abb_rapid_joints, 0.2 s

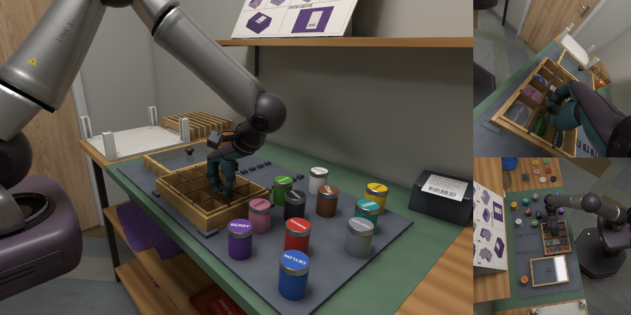R joints -5 42 -36 100 -123 -80 31, 460 -45 65, 0 4 -100, -4 100 4, 12, tips 14 33 124, 23 60 126, 5 60 126, -10 40 66, -21 39 60. Torso joints 603. Base. Camera 93 -549 394, 59 72 -37, 77 -64 -1
MoveAbsJ [-5.0,41.7,-35.8,100.0,-123.0,-80.4,31.3], vmax, fine, tool0;
g_MoveTo 11.8;
Set_thumb [14.4,33.4,124.4];
Set_index [22.8,60.3,125.7];
Set_middle [4.9,60.2,125.8];
Set_ring [-10.1,40.1,66.4];
Set_little [-21.5,39.1,60.0];
Set_torso [603.5];
Set_base [0.0,0.0,0.0];

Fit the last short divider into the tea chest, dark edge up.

MoveAbsJ [-6.2,36.2,-38.5,106.3,-125.8,-79.2,30.3], vmax, fine, tool0;
g_MoveTo 12.1;
Set_thumb [14.7,33.2,124.4];
Set_index [23.1,60.3,125.7];
Set_middle [6.2,60.2,125.7];
Set_little [-21.2,39.1,60.1];
Set_base [-0.1,-0.1,0.0];
